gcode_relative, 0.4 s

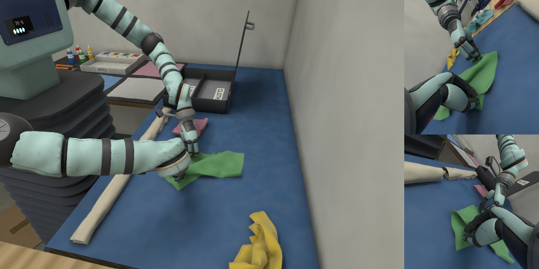R 472 -72 24, -1 4 -100, -13 99 4, 2, tips 13 33 104, 18 47 106, 4 47 105. L 467 55 12, 3 -4 -100, -64 76 -5, 0, tips 13 -35 103, 17 -46 104, 3 -48 104. Base. Camera 662 -528 527, -21 79 -58, 97 25 0

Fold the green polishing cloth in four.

T1 G91 G1 X2.7 Y0.5 Z0.1 A-0.2 B0.1 C-11.9 S13.4
T1 M100 (thumb) -0.3 -4.3 0.0
T1 M100 (index) -0.1 3.6 -0.7
T1 M100 (middle) 0.0 5.5 0.0
